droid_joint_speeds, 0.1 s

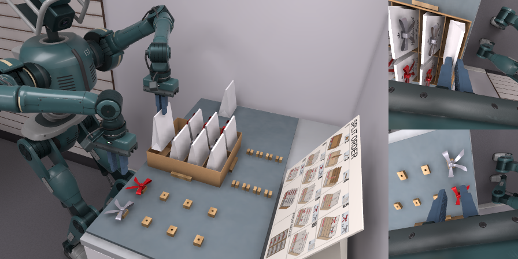R joints 118 38 -119 82 -67 83 -61, 528 -243 188, -1 0 -100, -99 -13 1, 24. L joints 121 13 -112 80 -57 83 -24, 484 34 230, -1 0 -100, -99 -13 1, 7. Torso joints 338. Base. Camera 1053 -726 778, -42 72 -55, 86 51 1

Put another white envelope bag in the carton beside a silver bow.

[0.00, 0.00, 0.00, 0.01, 0.00, 0.00, 0.00, 0.78, -0.06, 0.02, -0.03, 0.11, -0.06, -0.11, 0.07, 0.94, 0.000, 0.000, 0.000, 0.00]
